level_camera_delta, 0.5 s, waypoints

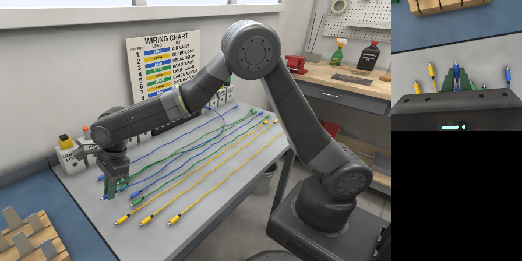R -248 501 478, -20 96 -17, -67 0 74, 12. Base. Camera 556, 1 51 86, 100 -1 0

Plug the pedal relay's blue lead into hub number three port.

R571443574501556498488 B499500500
